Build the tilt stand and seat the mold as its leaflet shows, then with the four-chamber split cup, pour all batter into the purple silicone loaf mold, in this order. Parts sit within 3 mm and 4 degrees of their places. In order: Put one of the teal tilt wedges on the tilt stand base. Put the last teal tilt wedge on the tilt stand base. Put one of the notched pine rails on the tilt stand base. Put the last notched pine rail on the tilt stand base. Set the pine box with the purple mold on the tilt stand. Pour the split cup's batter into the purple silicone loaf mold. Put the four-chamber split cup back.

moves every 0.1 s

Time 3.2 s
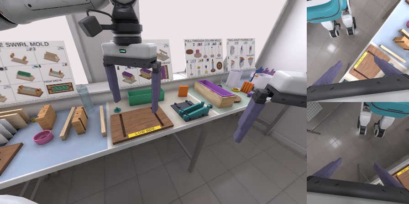C532 R573555291500600500409500541128e615499230 L488545323500600500409500541128e417491304 E524532

hold
B504500501
B513500503
B525500506
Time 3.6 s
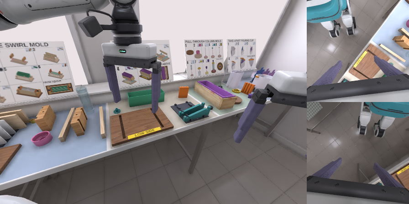C532 R573555291500600500409500541128e615499228 L488545323500600500409500541128e416491303 E524532

B538500508
B548501511
B555501512
B560501513
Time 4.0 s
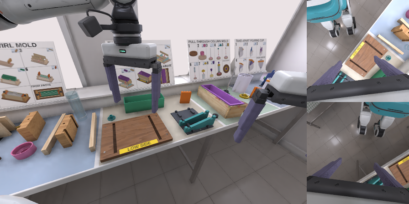C532 R573555291500600500409500541128e614499226 L488545323500600500409500541128e416491301 E524532

B562500514
B561501514
B558501514
B552501512
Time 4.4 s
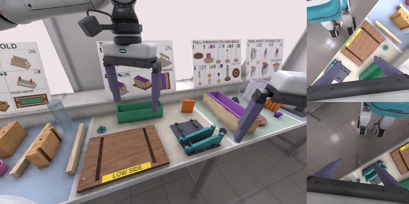C532 R573555291500600500409500541128e614499226 L488545323500600500409500541128e416491301 E524532

B543500510
B533500507
B521500505
B509500503
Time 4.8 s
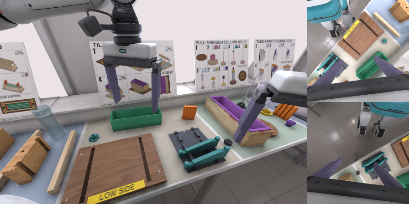C532 R573555291500600500409500541128e615499229 L488545323500600500409500541128e416491303 E524532

B501500506
B499500516
B500500529
L499501501 B500500541
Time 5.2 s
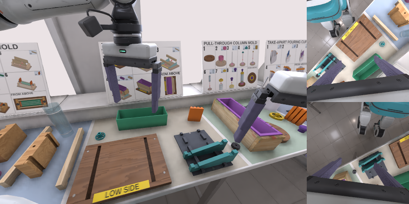C532 R573555291500600500409500541128e616499228 L488545323500600500409500541128e418491305 E524532

R499500501 B500500551
B501500559
L499500500 B501500566
B500500572
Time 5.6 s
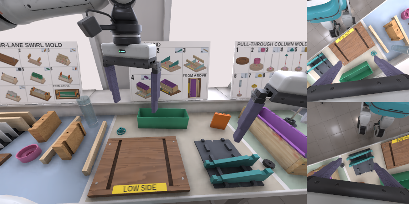C532 R573555291500600500409500541128e615499226 L488545323500600500409500541128e419491306 E524532

B500500575
B500500575
B500500573
B500500570
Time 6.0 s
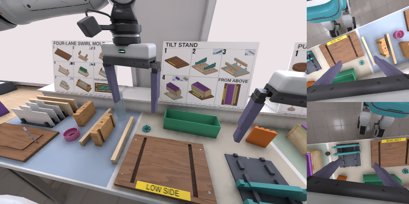C532 R573555291500600500409500541128e616499227 L488545323500600500409500541128e419491306 E524532

B500500564
B500500556
B500500547
B500500537
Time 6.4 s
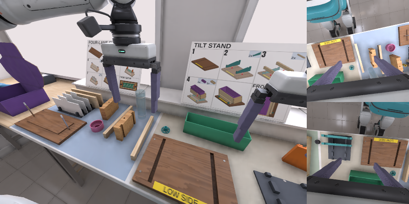C532 R573555291500600500409500541128e615499230 L488545323500600500409500541128e416491303 E524532

B500500525
L501499500 B500500513
R501500499 L502499500
hold
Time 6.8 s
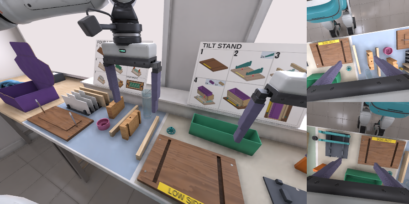C532 R573555291500600500409500541128e615499230 L488545323500600500409500541128e416491303 E524532

hold
hold
hold
E490505
E465517
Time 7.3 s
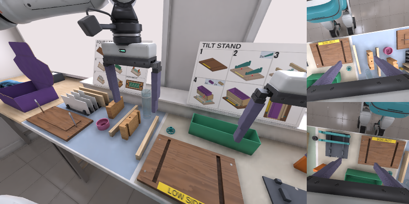C533 R573555291500600500408500540128e615499231 L487545323500600500408500540128e416491303 E524532

E431533
E402547
E389554
E395551
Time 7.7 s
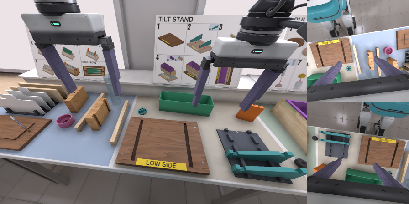C542 R546551314500600500400500505128e608496272 L455541314500600500400500505128e396487270 E503542

E420539
hold
hold
hold
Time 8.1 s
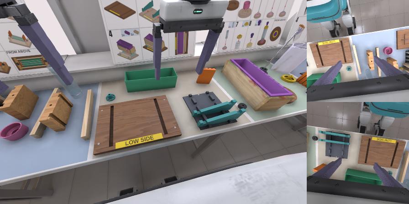C550 R522549325500600500402500478128e593493301 L435539300500600500402500478128e389485241 E487550

hold
hold
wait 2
R503501499500503500460 L496502501500500500460
R506502499500507500460 L491505502500500500460
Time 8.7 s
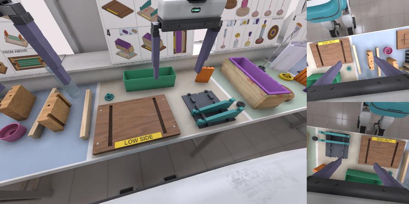C550 R522549325500600500402500478128e593493302 L434539299500600500403500478128e389485241 E487550

R512504498500513500460 L483509505500499500460
R518507497500519500500 L475514507
R523508496500525500460 L468518509500498500460
R526509496500529500460e523503487 L463520510500498500460
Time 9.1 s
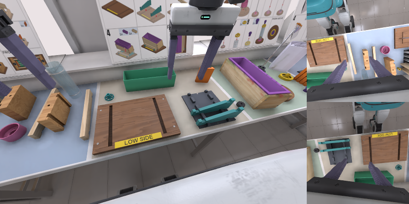C550 R530552324500600500400500507080e600495299 L423545302500600500403500476082e384491239 E487550

R527510495500530500460e524504485 L461521510500498500460
R527510495500530500477e523507486 L462520510500498501500
R528510495499530500500e523508485 L466519510500498501500
R528510495499530500500 L472518508
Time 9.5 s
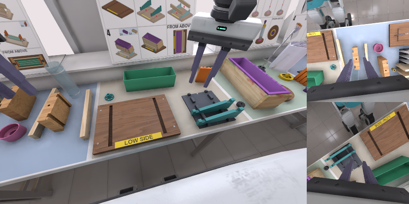C550 R540556322500600501411499546036e611498292 L408553306500600499404500473042e380497238 E487550

R528510495500530500500 L480514505501499501500
R527510495500530499500 L488510503
R527510495499530499500 L495506502
R527510496500529500500 L499503501
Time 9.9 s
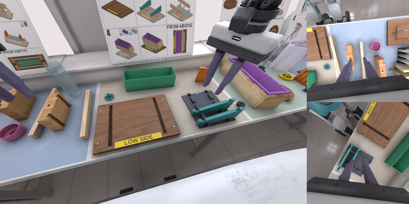C550 R554561319500600500447500585036e620504285 L401559308500600500404500472042e378500237 E487550

R523513496500525500500 L500501500
R518516497500520499500e512511489
R511520498500512499500e508509493
R506522499500506500500e505509496
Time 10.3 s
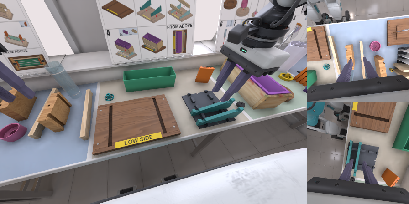C550 R562568318500600501474500597036e626510280 L401559309500600500404500472042e378500237 E487550

R503520500 Le502497500
R500514500
R500508500
R500504500
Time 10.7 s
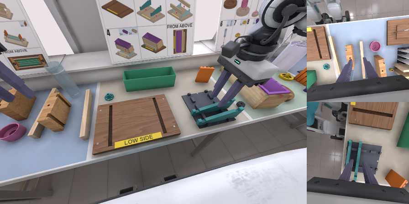C550 R563574318500600500476500597036e627512280 L401559309500600500404500472042e378499237 E487550

hold
hold
hold
R499504500
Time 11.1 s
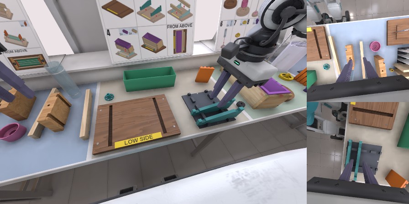C550 R563575318500600500476500597036e627512280 L401559308500600500404500472042e378499237 E487550

R499509500
R500515500
R500519499
R499519500
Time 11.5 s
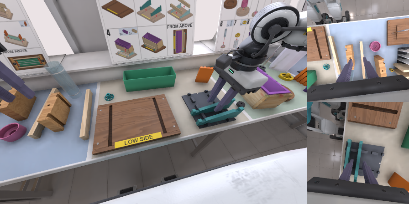C550 R562581318500600500476500597036e627514280 L401559308500600500404500472042e378499237 E487550

R499516500
R500511500
R500506500e501506501
Re500506502
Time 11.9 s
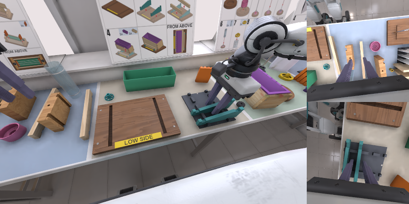C550 R562586318500600500476500597036e628517281 L401559308500600500404500472042e378499237 E487550

hold
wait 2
R501500500500500500464
hold
R500500500
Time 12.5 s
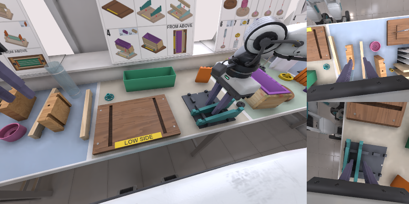C550 R562586318500600500476500597036e628517281 L401559308500600500404500472042e378499237 E487550

hold
hold
hold
hold
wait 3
